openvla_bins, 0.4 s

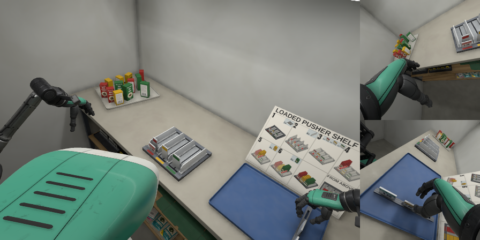R 443 338 728, -13 83 54, -72 -45 52, 24, tips 15 27 124, 24 67 125, 6 67 125, -10 41 66, -21 39 59. L -404 2 865, -6 80 60, -32 55 -77, 96, tips 15 12 123, 21 -106 124, 4 -106 125, -13 -107 122, -28 -104 102. Base. Camera 772, 6 -80 -60

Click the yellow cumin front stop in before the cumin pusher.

128 133 125 129 128 127 65 128 128 128 128 128 128 128 128 128 128 128 128 128 128 128 128 128 128 128 128 128 255 128 128 128 128 128 128 128 128 128 128 128 128 128 128 128 128 128 128
